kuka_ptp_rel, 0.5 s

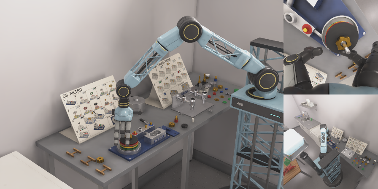R joints 43 53 0 86 1 41 -82, 616 -514 84, 0 1 -100, 79 62 1, 50, tips 0 -36 158, 30 124 157, 0 37 161, -30 125 157. Torso joints 610. Base. Camera 2008 852 1209, -68 -61 -41, -67 74 1

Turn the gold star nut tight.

PTP_REL {A1 -4.18, A2 -1.58, A3 -0.76, A4 3.69, A5 0.91, A6 -2.09, A7 2.94}
GRIP(45.2)
SET_middle({middle_x 0.0, middle_y 2.5, middle_z 0.6})
SET_base({forward -0.1, left 0.0, turn_left -0.07})
